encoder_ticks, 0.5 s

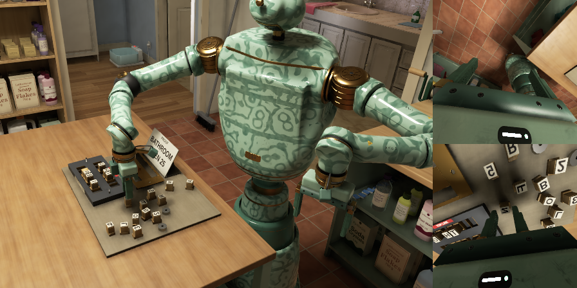R joints 69 46 -76 96 103 -104 -69, 485 -253 66, 0 0 -100, 51 86 0, 32. L joints 77 70 -71 121 123 -116 89, 396 322 182, 0 0 -100, 0 -100 0, 110. Torso joints 349. Base. Camera 1166 506 799, -73 -47 -49, -56 83 4
2830,2574,1187,3138,3224,870,1259,32,2919,2841,1246,3429,3449,733,3059,110,349,0,0,2048

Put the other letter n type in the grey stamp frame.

2794,2560,1187,3103,3180,910,1236,32,2919,2841,1246,3429,3449,733,3059,110,349,0,0,2048
